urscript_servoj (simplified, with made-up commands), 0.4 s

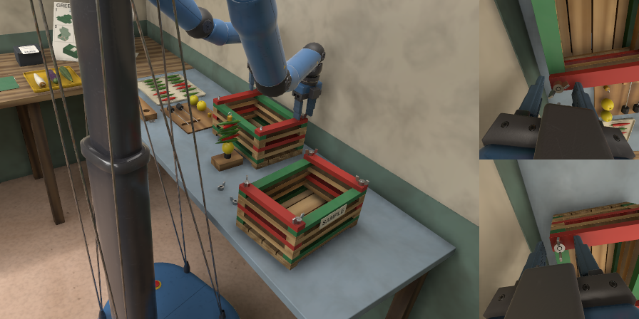R joints -12 28 66 0 -94 116, 593 -110 169, 0 0 -100, -97 24 0, 50. L joints -6 42 41 0 -83 -119, 661 151 169, 1 0 -100, -82 57 0, 50. Torso joints 845. Base. Camera -612 -785 843, 66 52 -55, 65 -76 7
right: servoj([-0.2021, 0.4934, 1.1469, 0.0003, -1.6401, 2.0185])
right: rq_move(120)
left: servoj([-0.1115, 0.7403, 0.7158, -0.0011, -1.4499, -2.0683])
left: rq_move(120)
set_torso([0.845])
set_base([0.000, 0.000, 0.0000])

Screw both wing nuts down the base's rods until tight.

right: servoj([-0.2022, 0.4959, 1.1436, 0.0000, -1.6394, 1.1120])
left: servoj([-0.1122, 0.7478, 0.7020, -0.0038, -1.4464, -1.2762])
